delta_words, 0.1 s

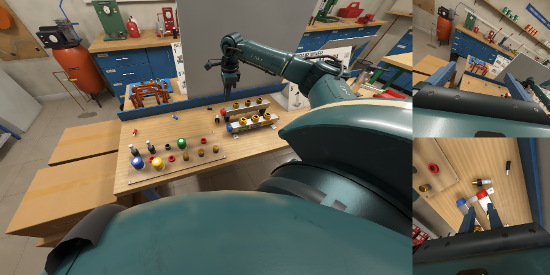R 93 361 559, 2 100 2, -6 -1 100, 28. L -375 9 119, -16 23 96, 94 -25 22, 110. Base. Head -35 50. Camera 519, 0 76 65, 100 0 0

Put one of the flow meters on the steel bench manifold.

R left 8 down 4 away 11 tipaway 1 cw 15 tipright 1 L right 0 B500500500 E501500
